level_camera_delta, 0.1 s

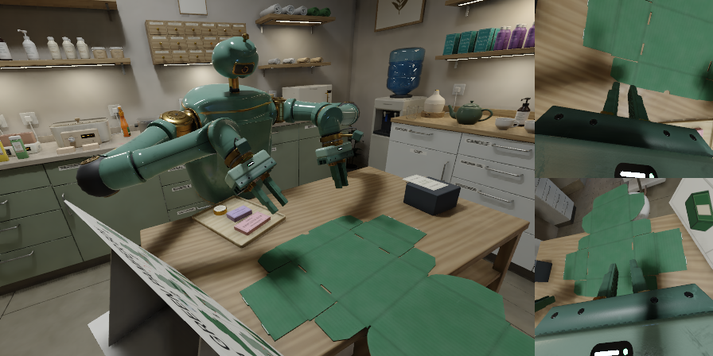R 8 271 498, 60 69 -41, -72 24 -65, 22. L 212 322 707, 19 94 -28, -83 0 -55, 16. Camera 444, -2 38 92, 100 5 0

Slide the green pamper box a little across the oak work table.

R528534503511506527495 L503507449499500500500
